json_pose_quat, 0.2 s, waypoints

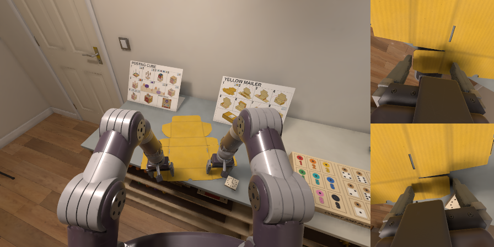R 456 -170 20, 4 7 -100, 3 -100 -7, 94. L 441 110 21, 5 -7 -100, 2 -100 7, 94. Base. Camera 25 -1 772, 72 -1 -69, -1 -100 0
{"right": {"position": [0.456, -0.170, 0.020], "rotation": [0.036, -0.999, -0.015, -0.022], "gripper": 0.094}, "left": {"position": [0.441, 0.110, 0.021], "rotation": [0.036, 0.999, 0.013, 0.022], "gripper": 0.094}, "base": [0.000, 0.000, 0.000]}

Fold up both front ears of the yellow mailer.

{"right": {"position": [0.456, -0.165, 0.020]}, "left": {"position": [0.441, 0.104, 0.021]}}
